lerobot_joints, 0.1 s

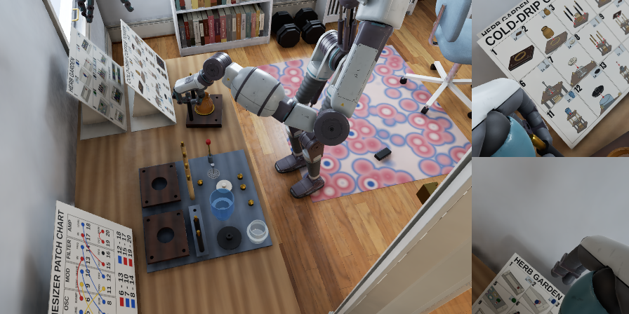R joints 93 45 -71 92 -121 78 -135, 817 -219 463, 0 0 -100, 100 0 0, 119, tips 21 -14 152, 30 130 154, 6 130 155. L joints 40 26 -49 107 23 -70 29, 638 -18 126, 5 -3 -100, -90 44 -6, 3, tips 24 -41 133, 27 -73 135, 9 -56 78. Torso joints 557. Base. Camera 881 1011 1162, -24 -55 -80, -91 41 -1
{"right_j1.pos": 92.8, "right_j2.pos": 44.5, "right_j3.pos": -70.9, "right_j4.pos": 91.9, "right_j5.pos": -120.9, "right_j6.pos": 78.2, "right_j7.pos": -134.7, "right_grip.pos": 100, "right_thumb_x.pos": 21.3, "right_thumb_y.pos": -13.6, "right_thumb_z.pos": 151.9, "right_index_x.pos": 29.9, "right_index_y.pos": 129.6, "right_index_z.pos": 153.6, "right_middle_x.pos": 5.7, "right_middle_y.pos": 130.3, "right_middle_z.pos": 154.5, "left_j1.pos": 40.3, "left_j2.pos": 25.7, "left_j3.pos": -48.7, "left_j4.pos": 107.4, "left_j5.pos": 22.8, "left_j6.pos": -70.5, "left_j7.pos": 28.5, "left_grip.pos": 3, "left_thumb_x.pos": 24.0, "left_thumb_y.pos": -40.9, "left_thumb_z.pos": 132.7, "left_index_x.pos": 26.8, "left_index_y.pos": -72.8, "left_index_z.pos": 135.2, "left_middle_x.pos": 8.6, "left_middle_y.pos": -56.3, "left_middle_z.pos": 78.3, "t1.pos": 556.8, "forward.pos": 0.0, "left.pos": 0.0, "turn_left.pos": 0.0}

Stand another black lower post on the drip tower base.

{"right_j1.pos": 92.8, "right_j2.pos": 44.5, "right_j3.pos": -70.9, "right_j4.pos": 91.9, "right_j5.pos": -120.9, "right_j6.pos": 78.2, "right_j7.pos": -134.7, "right_grip.pos": 100, "right_thumb_x.pos": 21.2, "right_thumb_y.pos": -13.5, "right_thumb_z.pos": 151.9, "right_index_x.pos": 30.0, "right_index_y.pos": 129.5, "right_index_z.pos": 153.6, "right_middle_x.pos": 5.7, "right_middle_y.pos": 130.2, "right_middle_z.pos": 154.5, "left_j1.pos": 40.1, "left_j2.pos": 25.7, "left_j3.pos": -48.8, "left_j4.pos": 107.1, "left_j5.pos": 22.6, "left_j6.pos": -70.1, "left_j7.pos": 28.5, "left_grip.pos": 0, "left_thumb_x.pos": 27.2, "left_thumb_y.pos": -55.9, "left_thumb_z.pos": 126.4, "left_index_x.pos": 30.0, "left_index_y.pos": -58.3, "left_index_z.pos": 127.2, "left_middle_x.pos": 8.6, "left_middle_y.pos": -56.3, "left_middle_z.pos": 78.2, "t1.pos": 556.8, "forward.pos": 0.0, "left.pos": 0.0, "turn_left.pos": 0.0}
